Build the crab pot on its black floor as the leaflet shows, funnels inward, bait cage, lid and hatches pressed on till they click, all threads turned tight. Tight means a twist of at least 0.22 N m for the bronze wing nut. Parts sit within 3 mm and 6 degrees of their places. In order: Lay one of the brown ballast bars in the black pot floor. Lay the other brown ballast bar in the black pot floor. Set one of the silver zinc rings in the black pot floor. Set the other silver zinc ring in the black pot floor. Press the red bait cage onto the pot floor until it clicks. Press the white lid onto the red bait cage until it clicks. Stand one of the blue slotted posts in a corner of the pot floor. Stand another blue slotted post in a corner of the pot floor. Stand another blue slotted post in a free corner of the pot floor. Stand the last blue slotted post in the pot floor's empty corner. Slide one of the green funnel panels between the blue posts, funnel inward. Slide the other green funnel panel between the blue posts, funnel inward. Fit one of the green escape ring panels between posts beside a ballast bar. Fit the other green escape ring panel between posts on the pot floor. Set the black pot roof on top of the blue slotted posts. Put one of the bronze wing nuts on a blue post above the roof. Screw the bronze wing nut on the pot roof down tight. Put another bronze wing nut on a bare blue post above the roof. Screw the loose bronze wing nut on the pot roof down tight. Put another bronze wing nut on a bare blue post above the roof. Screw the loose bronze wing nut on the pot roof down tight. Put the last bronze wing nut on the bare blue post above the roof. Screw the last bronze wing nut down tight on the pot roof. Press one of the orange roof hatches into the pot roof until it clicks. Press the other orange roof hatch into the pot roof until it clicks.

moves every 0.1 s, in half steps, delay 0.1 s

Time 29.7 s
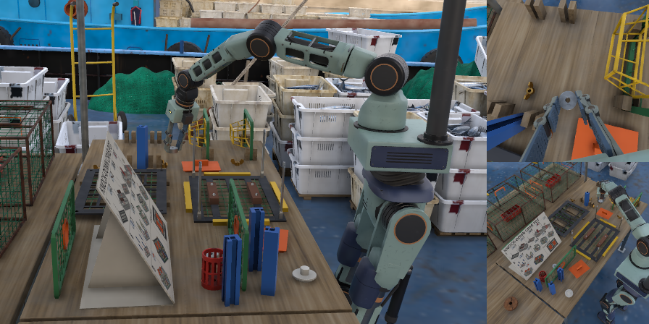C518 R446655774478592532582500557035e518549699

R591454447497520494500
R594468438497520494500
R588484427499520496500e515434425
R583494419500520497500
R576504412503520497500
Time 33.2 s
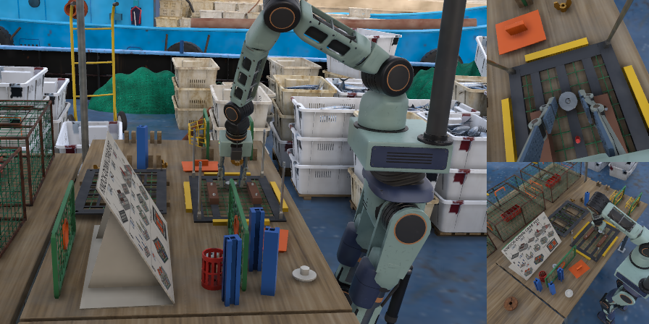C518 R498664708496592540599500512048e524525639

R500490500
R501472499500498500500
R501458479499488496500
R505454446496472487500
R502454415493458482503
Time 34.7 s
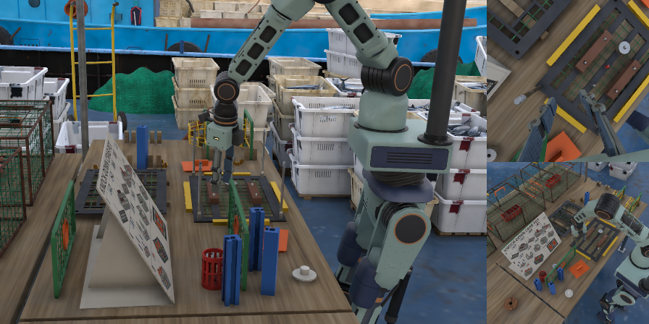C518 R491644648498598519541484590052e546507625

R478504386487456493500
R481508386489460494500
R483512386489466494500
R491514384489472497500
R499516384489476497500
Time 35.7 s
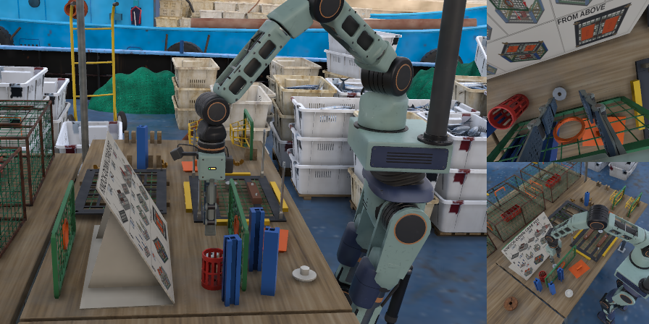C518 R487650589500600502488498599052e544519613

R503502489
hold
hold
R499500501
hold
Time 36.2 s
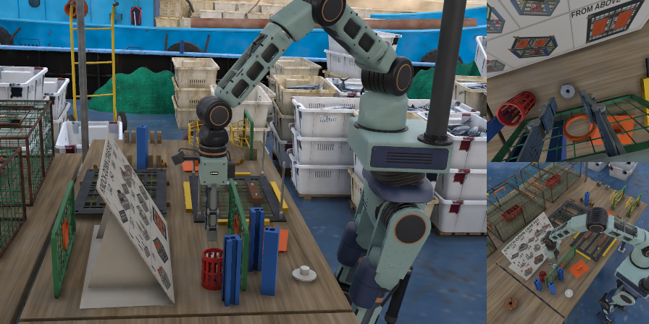C518 R487651586500600501488499599052e544520612

hold
R499500501
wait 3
R501520499
R501542499
R503556500
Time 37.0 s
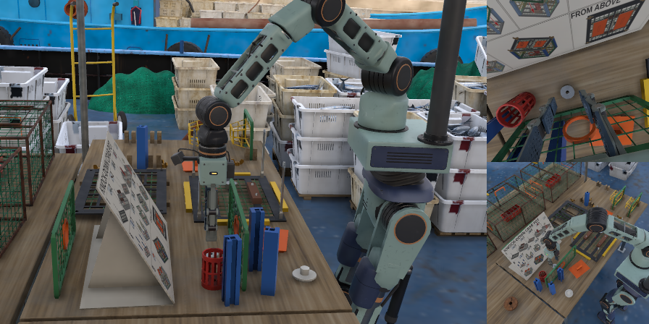C518 R487652586500600501488499599052e544521612

R500556500499500501500
R500548500
R500536500499500501460
R500518500500500500460
R500508500500500500460
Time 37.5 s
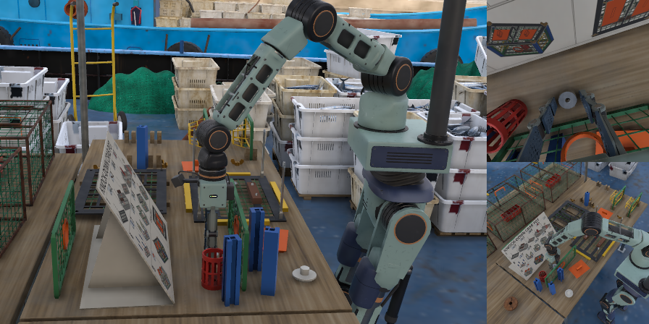C518 R487665586500600501488499599051e540529610

R500502500500500500460
R501502499500500500490
R501502499500500500490
R501502499500500500490
hold
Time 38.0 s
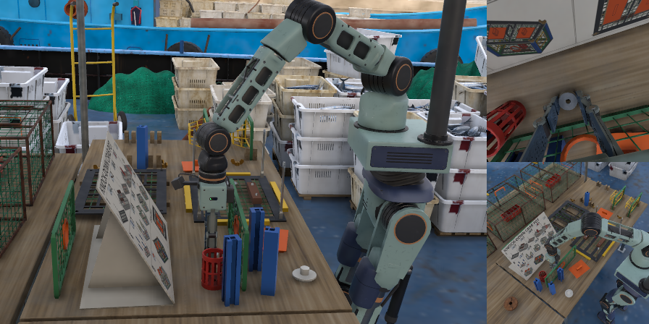C518 R487666586500600501488499599037e539530610

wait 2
R500482500e511488497
R501460504
R499434518
R496418538500502500500
R493414561
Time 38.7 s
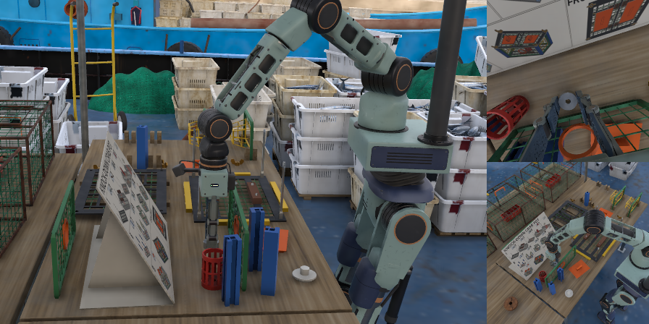C518 R487656589500600501488499599037e542524611

R492418579
R492428591501502499500
R494436598
R495444602
R498450605
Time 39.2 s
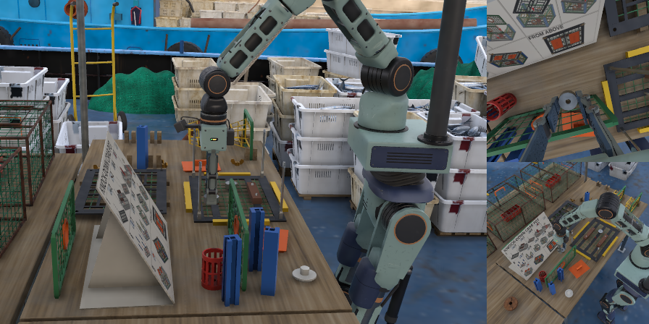C518 R486636612500600500490500599037e547506626

R504458607
R511468609
R522484609501496499500
R532504607501494499500
R539530600500496500500
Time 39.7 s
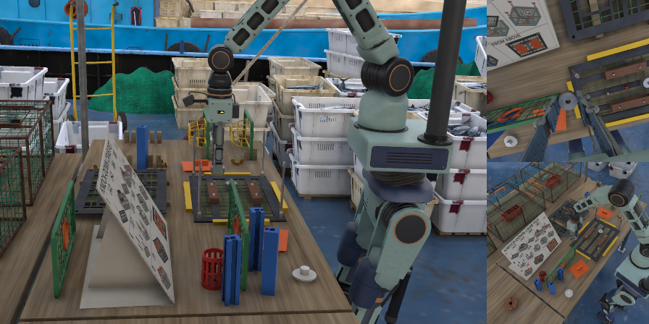C518 R490628643500600500487500599037e551495645

R540554590500498500500
R537570582
R533576578
R527572569501502499500
R520564559
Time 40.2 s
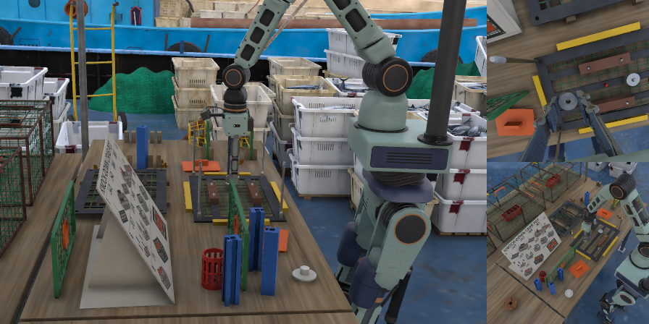C518 R499645664501600500486500599037e544498654

R514548542500502500500
R509532528
R504516513
hold
hold
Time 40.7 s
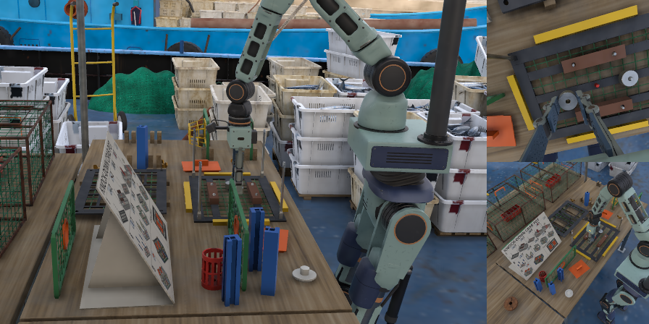C518 R502654672501600500488500599037e536504662

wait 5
R501500499
hold
hold
hold
R500510500
R500520500
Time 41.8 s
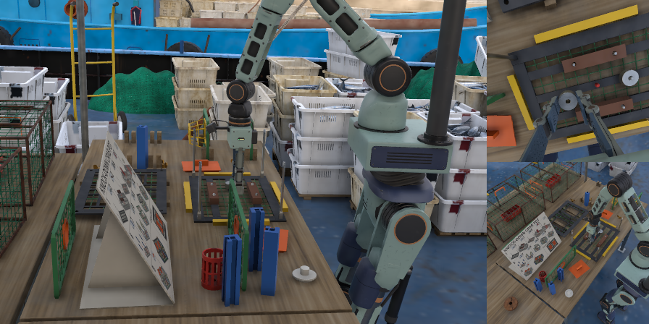C518 R502654672501600500488500599037e536504662

R497524500
R497522500
R500520500
R500522500
R500522500
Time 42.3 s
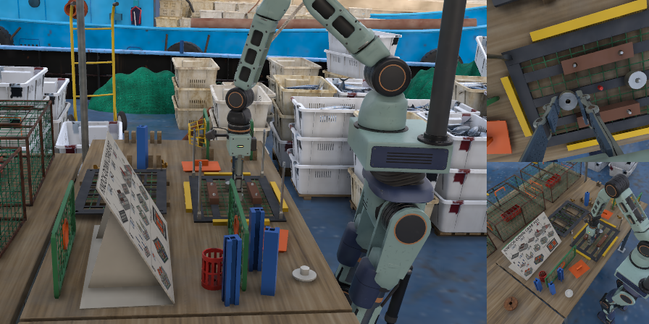C518 R502660672501600500488500599036e532508663

R500522500
R500514500
hold
hold
R500502500500502500512
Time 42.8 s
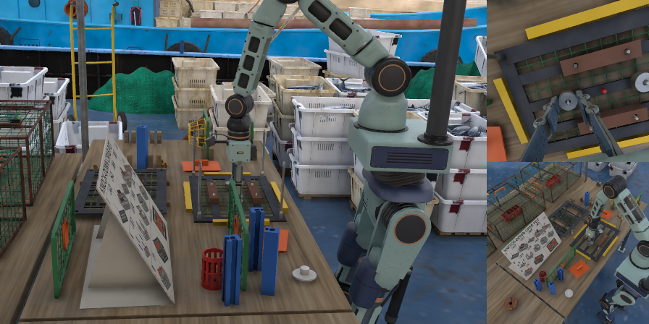C518 R502664672501600500488500599036e529511664

hold
hold
hold
hold
hold
R501488499
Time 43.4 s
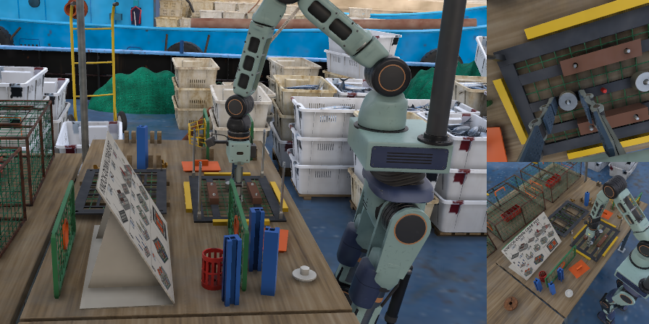C518 R502665672501600500488500599048e529512664

R501466499
R500440489e538458470
R497418472500498500500e556444454
R494404452501498499519e569440450
R494400438e575444450
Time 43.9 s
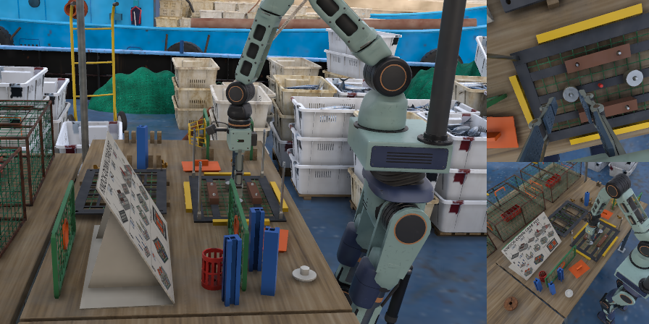C518 R502653669500600500488500599048e537503658

R492402425e575450453
R489410414500500500500e566462458
R485424404
R482440393
R482458384
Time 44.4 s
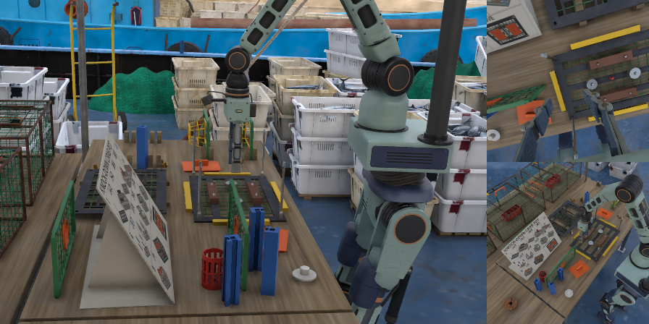C518 R499628648500600500488500599067e556491647

R483478377
R483496377
R483508374
R485518376
R488524378
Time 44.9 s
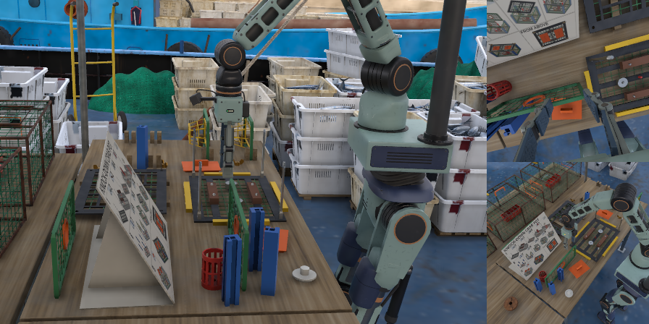C518 R494623616501600501488499599067e557495633

R489530380499498501500
R490534378e488554432
R493534378e491558432
R495534380
R498534385
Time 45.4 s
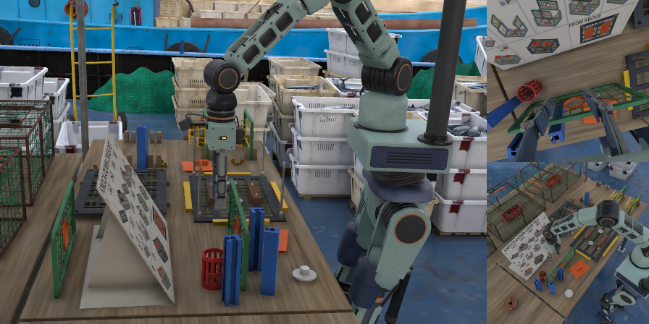C518 R491632579501600501487499599067e552512612

R501532394
R501526414499502501500
R501518439
R500510466
R500504486
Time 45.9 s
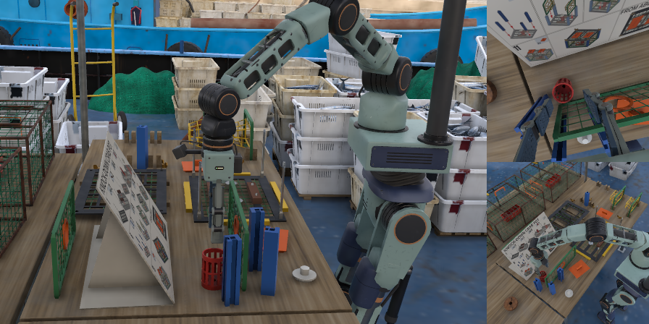C518 R491639557500600502488498599067e551524602

hold
hold
hold
hold
R499518501
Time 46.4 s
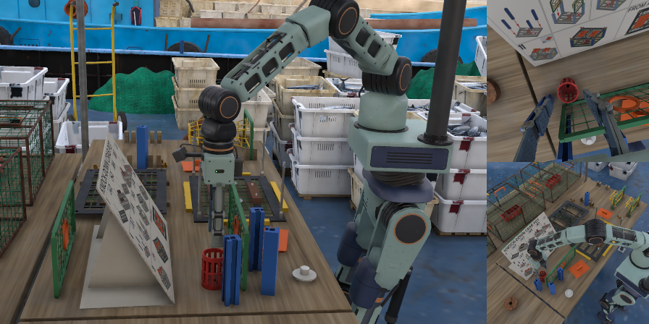C518 R491639555500600501488499599067e551525602

R497540500
R499556499
R500558500
R500548500
R500534500499500499460
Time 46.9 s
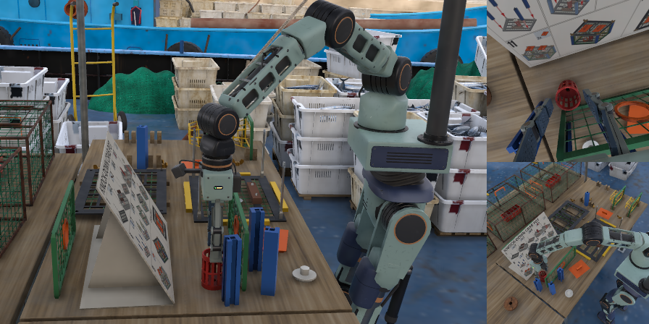C518 R490651556500600501488499599067e548533600

R500518500499500499460
R500508500499500501460
R501502499499500501460
R501502499500500500490
R500502500500500500490
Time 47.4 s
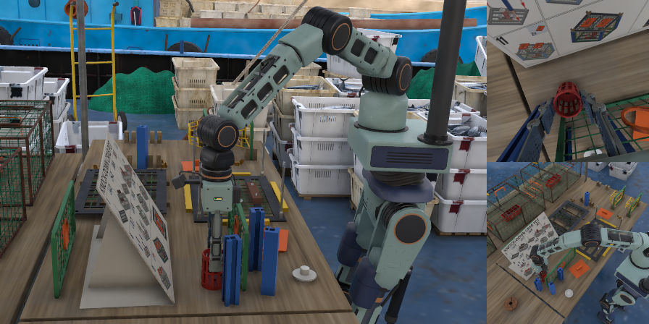C518 R490654555500600500488500599052e547534599

R500502500500500500490
hold
hold
hold
R499484504
R497464514
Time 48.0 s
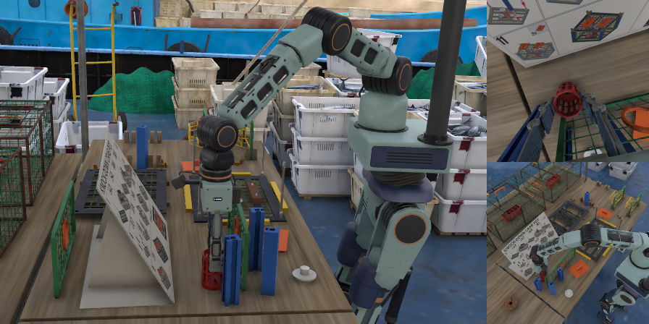C518 R491654556500600501488499599052e548533600

R489446540
R484438565500498500500
R481434585
R484432591501496499500e507434547
R484432596
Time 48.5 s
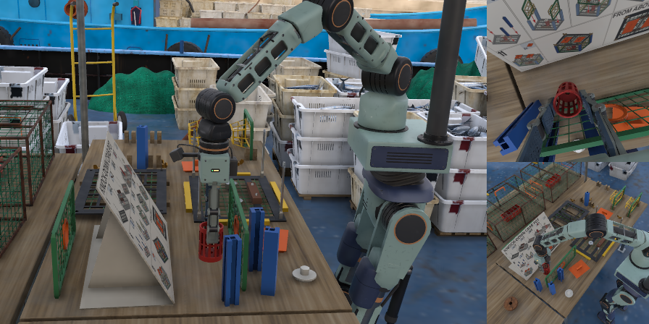C518 R487639571500600500487500599052e549516610

R488436598
R490440602501498499500
R494442603
R498448605
R501454607
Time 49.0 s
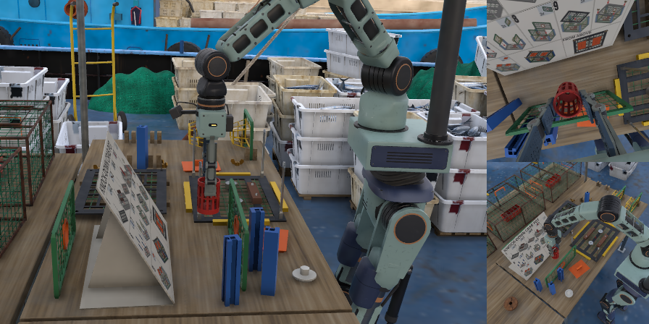C518 R485623595500600500485500599052e552503623

R505460612
R509468610
R514480612501502499500
R517494614501504499500
R519512614503506500500
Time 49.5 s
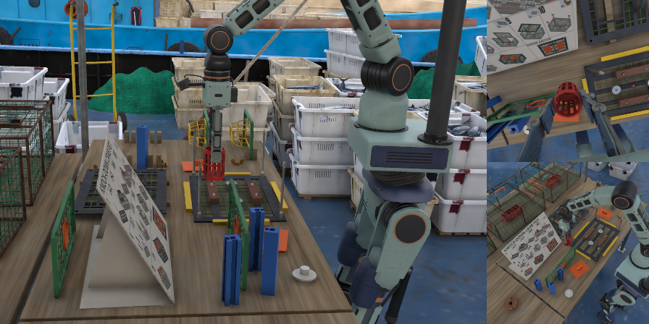C518 R488614628500600500486500599052e557491642

R521528610503508500500
R522542606500506500500e490500527
R519550603500504500500e479508527
R518556602
R518558602
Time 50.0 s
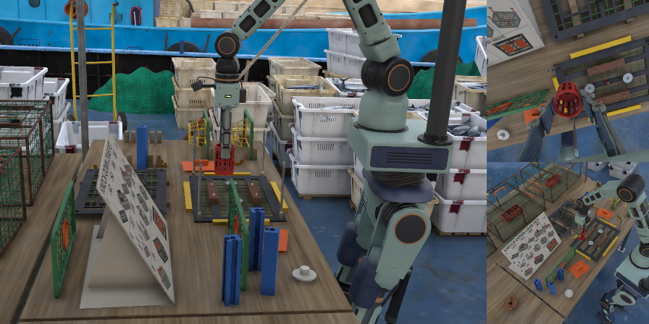C518 R493622655500600500490500600052e555491649

R516558600
R518556599
R518552590500498500500
R516544580500496500500
R512532559
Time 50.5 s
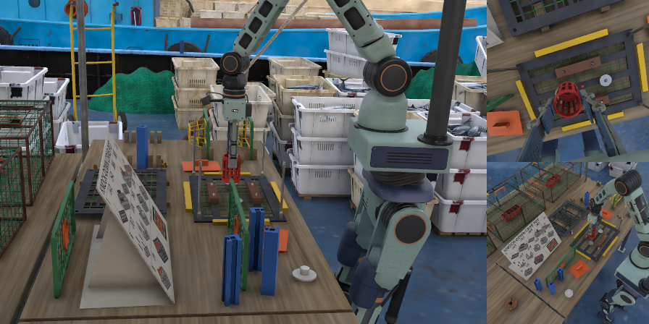C518 R498637681501600500490501599052e545496662

R509520540503498500500
R504510518
hold
R500500500
hold
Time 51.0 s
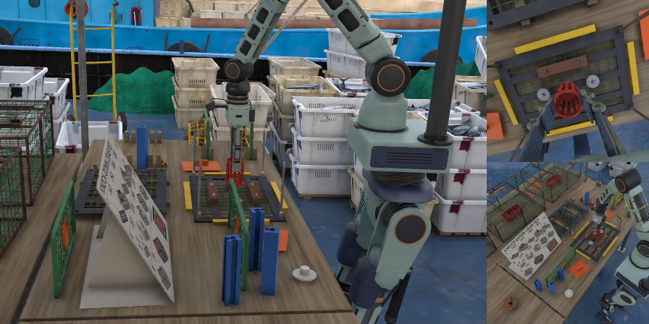C518 R500643690501600501488500599052e542499668

R500502500
R500514500
R499526499
R499528499
R500522500
R501518501
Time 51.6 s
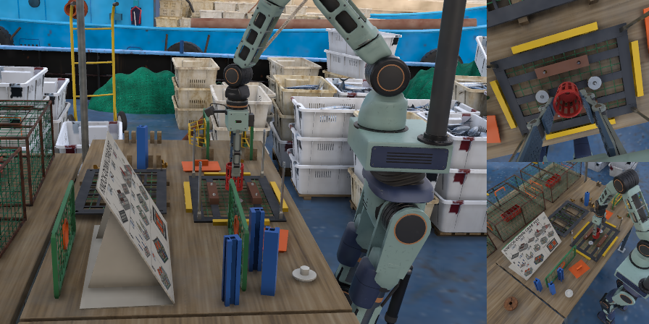C518 R500647690501600501488500599052e539501669

R500518500
R500518500
R500518500
R500518500
R500518500
